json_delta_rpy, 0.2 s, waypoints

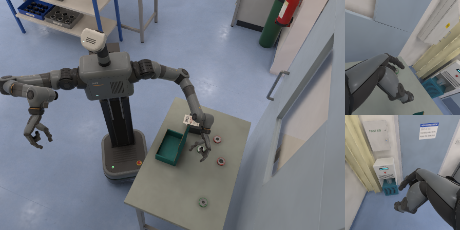R 499 -306 578, 52 36 -77, 56 -83 -1, 22, tips 17 16 124, 25 65 125, 6 44 75, -13 40 67. L 530 455 247, 44 -77 -46, -81 -56 17, 50, tips 17 -1 123, 28 -91 125, 6 -44 75, -13 -40 67. Base. Camera 1178 103 1712, -54 15 -83, 20 98 5

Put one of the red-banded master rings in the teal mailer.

{"right": {"position": {"x": 0.3, "y": 0.0, "z": -0.1}, "grip": 0.16, "thumb": {"thumb_x": 0.0, "thumb_y": 5.0, "thumb_z": 0.0}, "index": {"index_x": -1.0, "index_y": -5.0, "index_z": 0.0}, "middle": {"middle_x": 0.0, "middle_y": -0.4, "middle_z": -0.2}, "ring": {"ring_x": 0.4, "ring_y": 0.0, "ring_z": 0.5}}, "left": {"position": {"x": -10.4, "y": 42.1, "z": -31.3}, "rotation": {"roll": 4.1, "pitch": 2.8, "yaw": 4.6}, "thumb": {"thumb_x": 0.2, "thumb_y": -0.4, "thumb_z": 0.8}, "index": {"index_x": 0.7, "index_y": -0.1, "index_z": 0.0}, "middle": {"middle_x": 0.0, "middle_y": 0.0, "middle_z": 0.4}, "ring": {"ring_x": 0.0, "ring_y": 0.2, "ring_z": 0.6}}, "base": {"forward": -0.1, "left": 0.0, "turn_left": 0.0}}
